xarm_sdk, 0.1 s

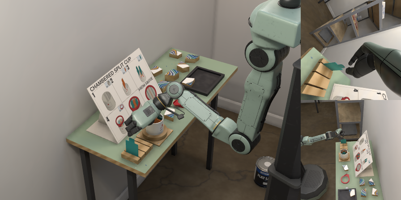R 534 214 148, 53 20 -82, -11 98 17, 2, tips 20 41 149, 21 72 150, 8 52 89, -13 48 80. Camera -569 1154 1390, 58 -55 -60, -70 -71 -2
arm.set_servo_cartesian([534.0, 213.9, 148.1, 168.6, 33.1, -179.6])
arm.set_gripper_position(17)
arm.move_thumb(19.9, 40.9, 149.0)
arm.move_index(21.1, 72.4, 150.2)
arm.move_middle(8.2, 52.3, 89.5)
arm.move_ring(-13.5, 48.1, 79.7)

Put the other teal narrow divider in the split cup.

arm.set_servo_cartesian([532.5, 221.1, 148.1, 168.1, 33.1, -179.7])
arm.set_gripper_position(16)
arm.move_thumb(20.1, 41.0, 149.0)
arm.move_index(20.8, 72.3, 150.1)
arm.move_middle(8.1, 52.8, 88.7)
arm.move_ring(-13.5, 48.1, 79.9)
